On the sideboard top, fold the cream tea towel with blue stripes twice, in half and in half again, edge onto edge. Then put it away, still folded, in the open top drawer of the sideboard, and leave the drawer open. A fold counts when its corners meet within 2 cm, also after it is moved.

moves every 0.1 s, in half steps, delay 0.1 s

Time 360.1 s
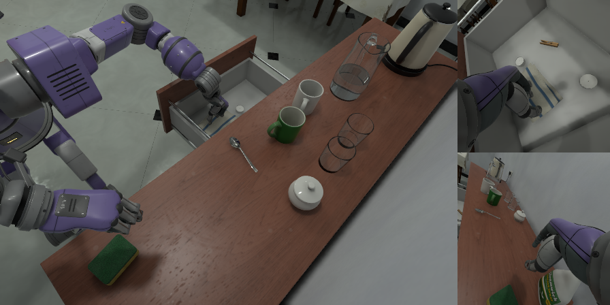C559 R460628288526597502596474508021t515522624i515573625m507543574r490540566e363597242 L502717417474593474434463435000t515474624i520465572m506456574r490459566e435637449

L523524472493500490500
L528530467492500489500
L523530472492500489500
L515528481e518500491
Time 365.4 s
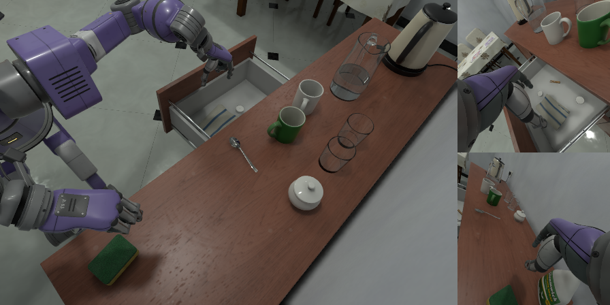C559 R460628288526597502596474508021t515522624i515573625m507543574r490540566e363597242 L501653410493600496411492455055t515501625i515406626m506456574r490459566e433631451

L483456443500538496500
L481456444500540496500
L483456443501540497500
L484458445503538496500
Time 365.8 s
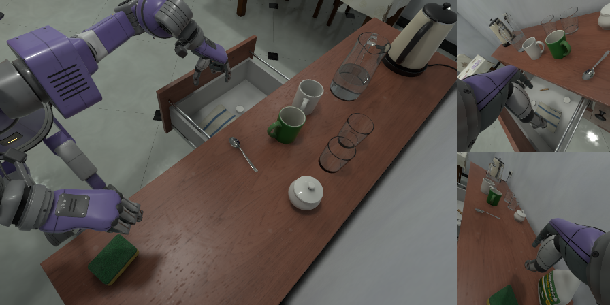C559 R460628288526597502596474508021t515522624i515573625m507543574r490540566e363597242 L498644398496600498402496482055t515501625i515406626m506456574r490459566e438631448

L484458445502538495500
L482458446500538496500
L483464452500532496500
L491478471499520498500
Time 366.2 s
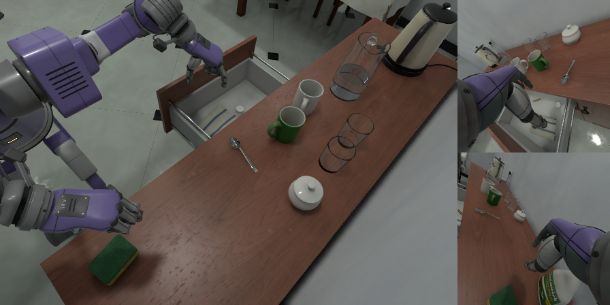C559 R460628288526597502596474508021t515522624i515573625m507543574r490540566e363597242 L494634386500600500401500511055t515501625i515406626m506456574r490459566e444629445

hold
hold
hold
L500500500
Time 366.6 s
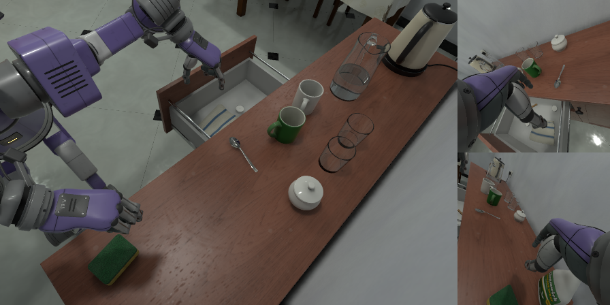C559 R460628288526597502596474508021t515522624i515573625m507543574r490540566e363597242 L493633384500600500401500515055t515501625i515406626m506456574r490459566e445629445

hold
hold
hold
hold
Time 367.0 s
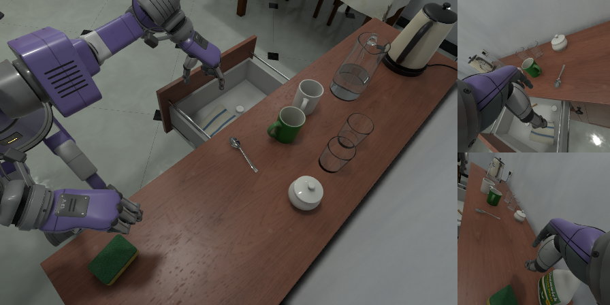C559 R460628288526597502596474508021t515522624i515573625m507543574r490540566e363597242 L493633384500600500401500515055t515501625i515406626m506456574r490459566e445629444

hold
hold
hold
hold
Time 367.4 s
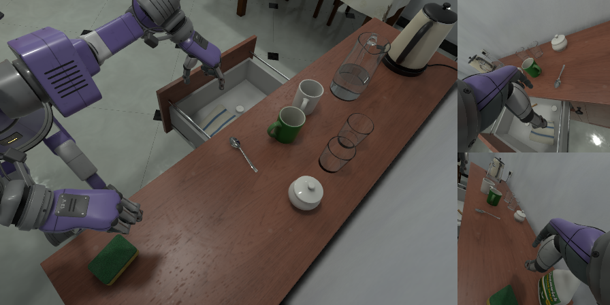C559 R460628288526597502596474508021t515522624i515573625m507543574r490540566e363597242 L493633384500600500401500515055t515501625i515406626m506456574r490459566e445629444

done
